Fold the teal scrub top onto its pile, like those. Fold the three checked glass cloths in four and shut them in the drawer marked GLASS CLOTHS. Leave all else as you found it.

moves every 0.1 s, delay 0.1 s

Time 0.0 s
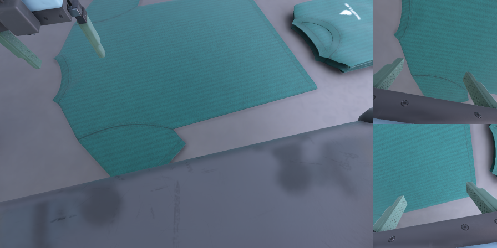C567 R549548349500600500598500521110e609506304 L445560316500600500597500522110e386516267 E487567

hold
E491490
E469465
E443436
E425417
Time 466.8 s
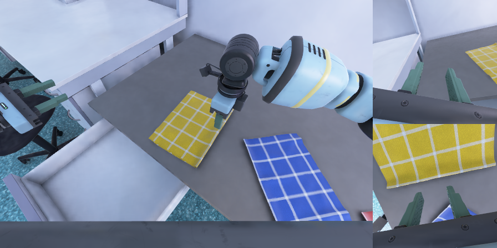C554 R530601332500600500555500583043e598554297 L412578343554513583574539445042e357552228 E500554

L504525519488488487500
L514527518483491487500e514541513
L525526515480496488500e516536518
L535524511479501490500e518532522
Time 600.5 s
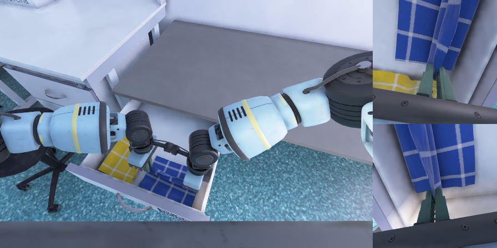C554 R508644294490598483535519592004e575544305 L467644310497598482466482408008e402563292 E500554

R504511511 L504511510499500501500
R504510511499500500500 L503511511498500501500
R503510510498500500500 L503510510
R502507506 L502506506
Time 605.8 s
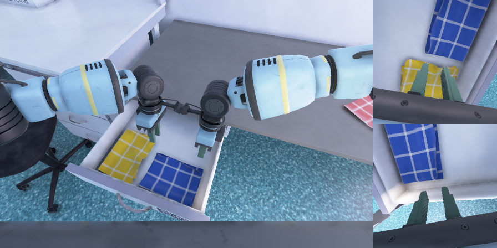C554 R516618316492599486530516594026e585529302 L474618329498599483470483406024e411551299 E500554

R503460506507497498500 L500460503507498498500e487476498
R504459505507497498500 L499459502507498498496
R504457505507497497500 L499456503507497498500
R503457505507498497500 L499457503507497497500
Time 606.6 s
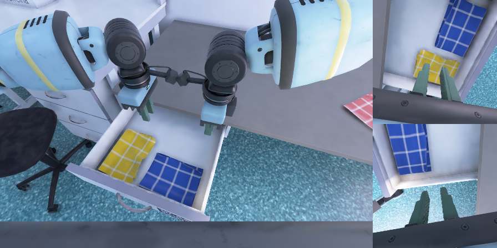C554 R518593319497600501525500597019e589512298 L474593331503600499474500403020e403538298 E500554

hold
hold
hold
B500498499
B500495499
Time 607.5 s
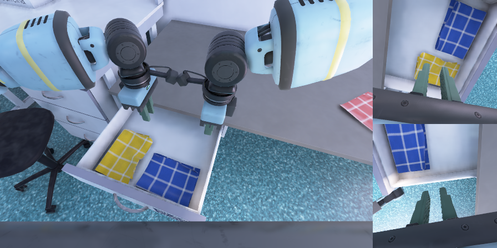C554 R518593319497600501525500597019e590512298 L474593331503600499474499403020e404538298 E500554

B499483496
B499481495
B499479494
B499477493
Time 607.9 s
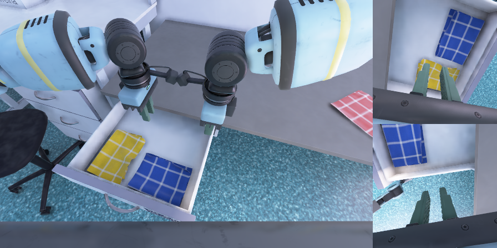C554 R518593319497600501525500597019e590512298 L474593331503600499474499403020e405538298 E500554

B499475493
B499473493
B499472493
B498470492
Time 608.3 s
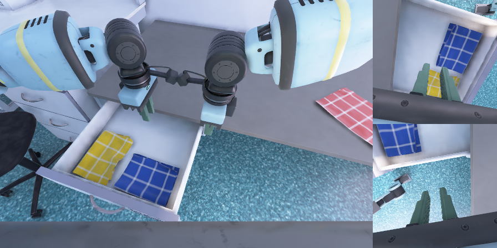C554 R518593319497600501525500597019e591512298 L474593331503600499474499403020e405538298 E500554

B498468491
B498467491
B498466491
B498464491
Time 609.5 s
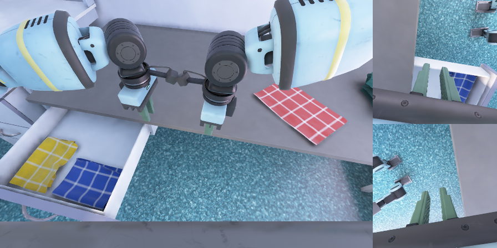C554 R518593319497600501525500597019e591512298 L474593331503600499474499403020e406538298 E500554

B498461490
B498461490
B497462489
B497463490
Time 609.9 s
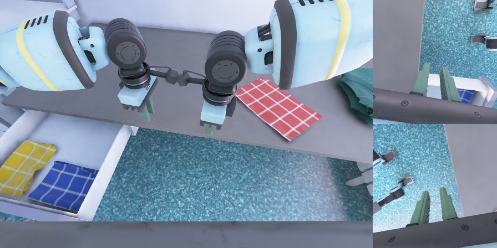C554 R518593319497600501525500597019e591512297 L474593331503600499474499403020e406538298 E500554

B498463490
B499464490
B498465491
B498466491
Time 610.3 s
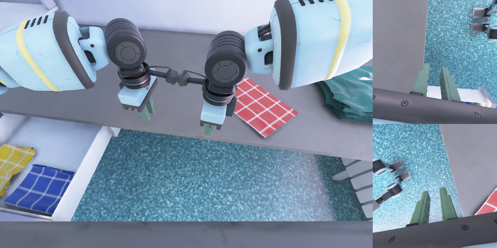C554 R518593319497600501525500597019e591512298 L474593331503600499474499403020e405538298 E500554

B498467491
B498469492
B499471493
B499473493
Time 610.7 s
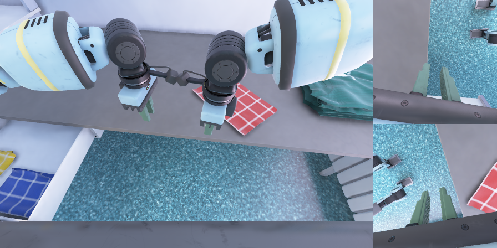C554 R518593319497600501525500597019e590512298 L474593331503600499474499403020e405538298 E500554

B499474493
B499476493
B499478494
B499480495
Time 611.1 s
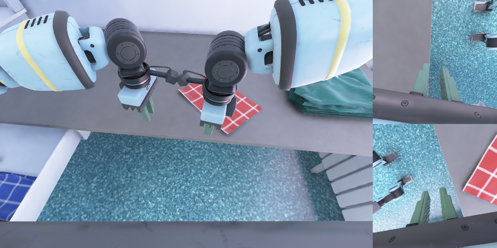C554 R518593319497600501525500597019e589512298 L474593331503600499474499403020e403538298 E500554

B499482495
B499485496
B499487497
B499490497
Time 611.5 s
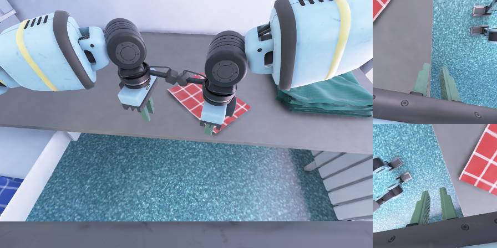C554 R518593319497600501525500597019e589512298 L474593331503600499474499403020e404538298 E500554

B500492497
B500494498
B500496499
hold
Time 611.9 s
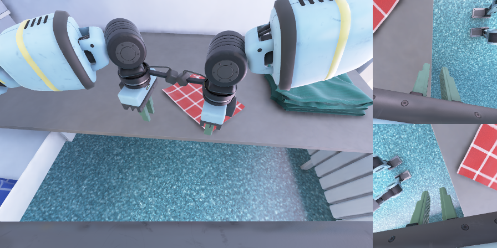C554 R518593319497600501525500597019e589512298 L474593331503600499474499403020e403538298 E500554

hold
R508501519500493500500 L511501506500493500497
R517501539500486499496 L523501511500486500495
R522503545500484499500 L528503513500484501500
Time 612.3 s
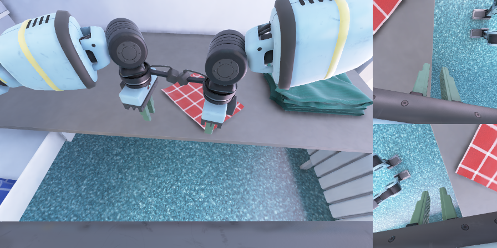C554 R521593325497600501518500598019e591515299 L478594333503600499481499402015e409538300 E500554

R521504542500484500496e502510502 L527504513500483501500
R519505538500483500500 L525505512501483501500
R517505536501483499497 L525505511501484500495
R517507534501484499500 L526507511500484500500
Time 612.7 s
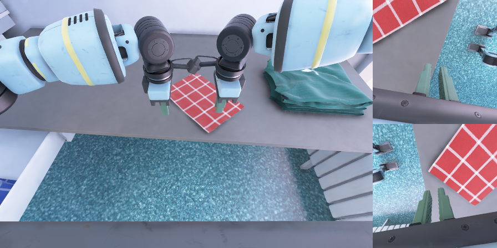C554 R529595341498600500496500600013e591519299 L487595337502600499503499400015e418539303 E500554

R517508533501484499500 L526508510500484500500
R517509530501483499500 L525509509501484501500e529501504
R515510528501483500500 L525510509501483501500e528501502
R515511525500483500500 L525510509501483500500
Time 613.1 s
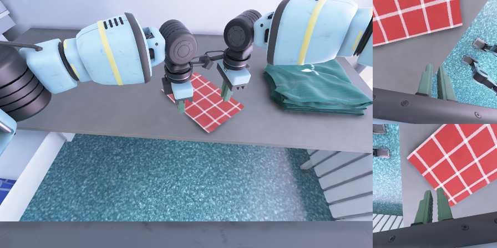C554 R537599357499600500469500595010e587527302 L500599342501600500531500405010e434541305 E500554

R515513524500484499497 L525513508500484500497
R514515522501485499500 L525515508500485500500
R513519520501486499500e489514502 L525519508501486500500
R513528517501487500500e487519504 L525528507501488500500
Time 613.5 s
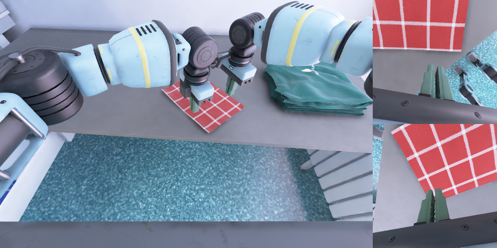C554 R544605367500600499447500585004e582534303 L511605346500600500553500415004e448545305 E500554

R511533514500489500500e487523501 L523533505500490500500
R507523508500494500500 L513523503500494500500
R502508503501498500500 L504508501
hold
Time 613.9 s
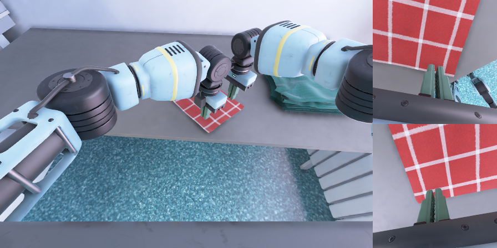C554 R548616372500600499437500577004e578541304 L519616348500600500564500423004e458550302 E500554

hold
R500507500 L500507501
R500514500 L501514501
R500517499 L501517500
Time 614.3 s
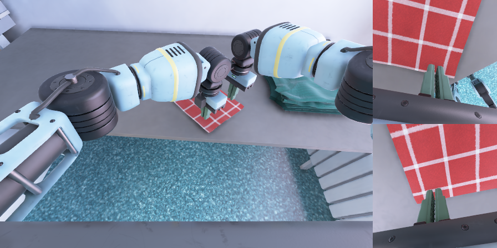C554 R548617372500600500437500577004e579542304 L519617348500600500563500423004e458551302 E500554

R500514499 L500514500
R500509500 L500509500
hold
hold
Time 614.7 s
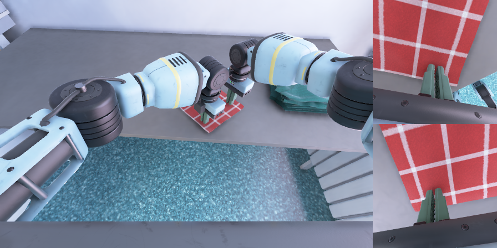C554 R548623372500600500437500577004e577546304 L519623348500600500563500423004e460554301 E500554

hold
L500500500
R501502500 L500501500
L500502500
R500502500 L500503500
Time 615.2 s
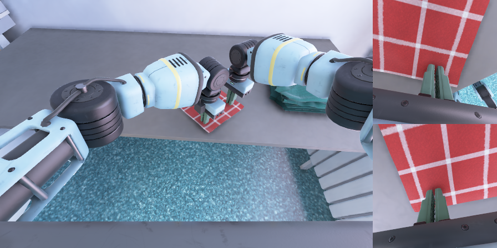C554 R548623371500600500437500577004e577546304 L519623348500600500563500423004e460554301 E500554

R500502500
R500503500 L500502500500500500497
R500502500 L500502500
L500501500500500500505
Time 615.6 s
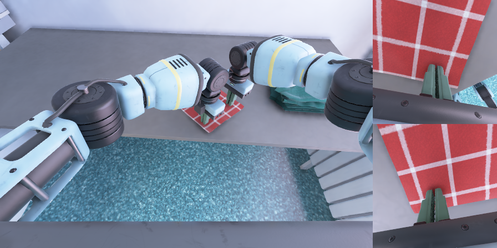C554 R548624371500600500437500577004e577546304 L519624348500600500563500423000e460555301 E500554

L500500500
hold
L500500500500500500497
hold
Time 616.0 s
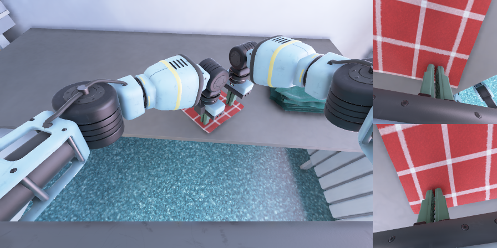C554 R548624371500600500437500577004e577547304 L519624348500600500563500423000e460555301 E500554

L500500500500500500507
hold
hold
hold
R498501497500502500500 L497501499500501500500
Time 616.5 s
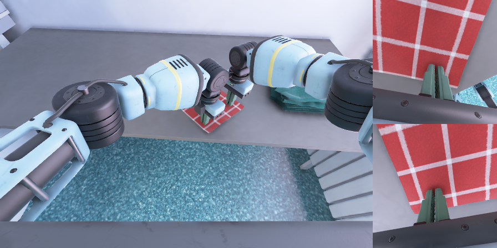C554 R548624371500600500437500577004e577547304 L519624348500600500563500423004e460555301 E500554

R496502495500503500500 L494502498500503500500
R495502493500504500500 L491503497500504500500
R494502492500505500500 L490503497500505500500
R494502491500505500500 L489503497500505501500
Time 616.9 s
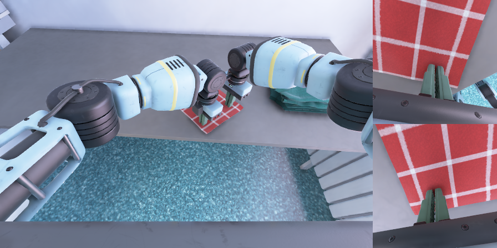C554 R546625369500600500441500581004e579546304 L517625347501600500560500420004e455555302 E500554

R493503490500505500500 L488503497500506501500
R493503490499506500500 L487503496500506500500
R492502489499506500500 L487503496500506500500
R491503488500507500500 L486503496499507501500
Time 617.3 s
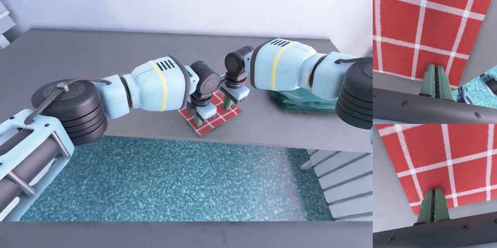C554 R544625366500600500447500585004e581545304 L512625346500600501553500415004e450555303 E500554

R491503487500507500500 L486503496499507501500
R491502487499507500500 L485503496500507500500
R491502487499507500500 L485503496500507500500
R490503486499507500500 L484503496500508501500
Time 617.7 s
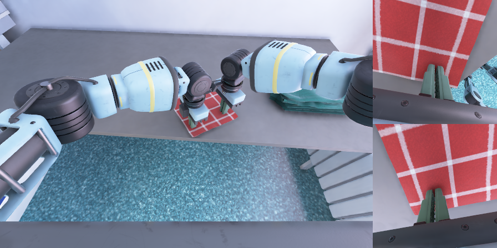C554 R539625360500600500457500590004e583542303 L506625344501600501543500410004e441555304 E500554

R490503486500508500500 L485503496500508501500
R489503486500508500500 L485503496499508500500
R489502486499508500500 L485503496499508500500
R489502485499508500500 L484503496500508501500
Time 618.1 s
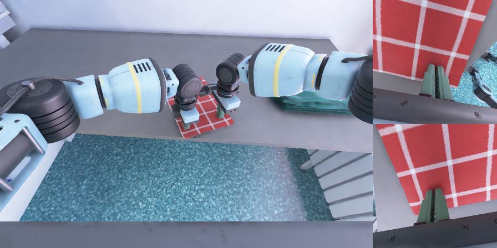C554 R535625354501600501468500595004e584541303 L500625342501600500532500405004e434555304 E500554

R489503485500508500500 L484503496500508501500
R489503485500507501500 L485502495500508501500
R489502486499507501500 L486503496500508500500
R488503486499508500500 L486503497499508500500
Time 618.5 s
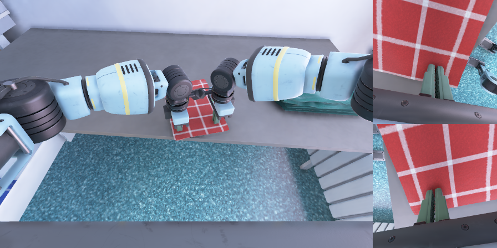C554 R531625349500600501478499598004e585540303 L494625340500600501522501402004e429555303 E500554

R488503486499508500500 L486503496499507501500
R489503486499507500500 L486503496500507501500
R489502486500507500500 L487503496500507500500
R489503487500506500500 L488502497500507500500
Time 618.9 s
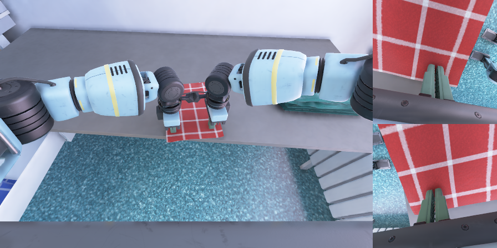C554 R525625342500600500491500600004e584540303 L488625339500600501510501400004e421554302 E500554

R490503488499506500500 L488503497500507501500
R490502488499506500500 L489503497499506501500
R491502489500506500500 L490503497499505500500
R491502490500505500500 L490503497500505500500
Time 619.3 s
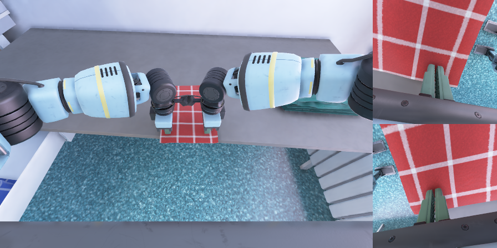C554 R521625337500600500500500600004e582539304 L484625337500600500500500400004e417554301 E500554

R492502491500505500500 L491503497500505501500
R493502492499504500500 L492503498500505501500
R494503493499503500500 L493502498500504500500
R496502496500502500500
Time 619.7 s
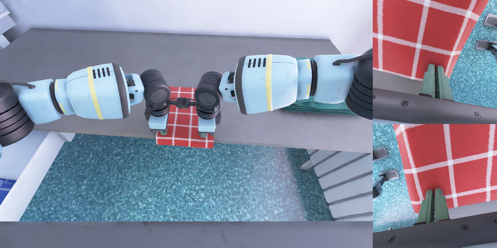C554 R518625334500600500507500600004e581539304 L481625336501600501493501400004e414554300 E500554

R498502498 L498503500
L499503500
hold
hold
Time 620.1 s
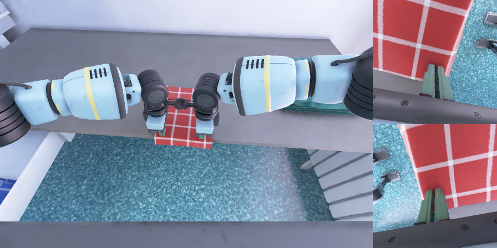C554 R517625333500600501509499600004e581539304 L480625336501600501492501400004e413554300 E500554

hold
hold
hold
hold
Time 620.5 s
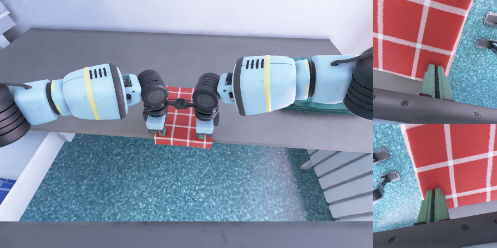C554 R517625333500600501509499600004e581539304 L480625336501600501492501400004e413554300 E500554

hold
hold
hold
R500502502 L499503501
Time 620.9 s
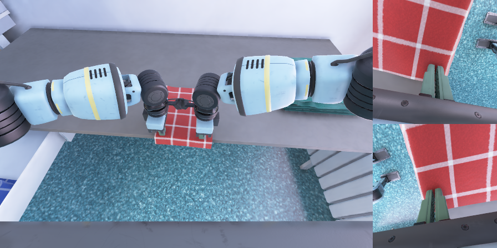C554 R517625333500600501509499600004e581539304 L480625336501600501492501400004e413554300 E500554

R500503504499499500500 L499503502499499501500
R501503505499498500500 L499503503499498501500
R501502507500498500500 L500503504500498500500
R501502507500498500500 L500503504500498500500
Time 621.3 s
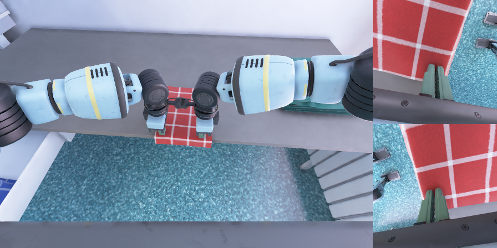C554 R517625334500600500507500600004e580540304 L480625337500600500493500400004e414554300 E500554

R501503506500498500500 L500502504500498500500
R501503504
L500503501
hold
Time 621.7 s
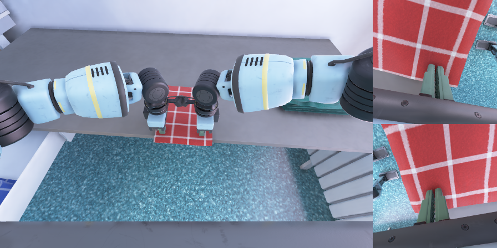C554 R517625336500600500505500600004e580540304 L480625338501600500495500400004e415554300 E500554

hold
R500493500500500499504 L500493500500500501504
R501483500501500499505 L499484500501500501505
R501482500505500500500 L500483500505501500500
R501487498509500500505 L500487498509501500504
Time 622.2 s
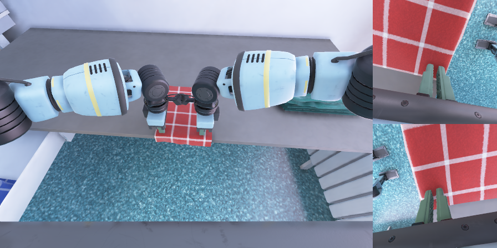C554 R517621336501600501505499600008e581538304 L480621338500600501495501400008e414552300 E500554

R501490495512500499500 L499490496513501499500
R502491493515500499503 L498491494515502499504
R502493491516500499500e503482498 L498492492515502499500
R502493488515500499504e503484498 L498493490515501498504
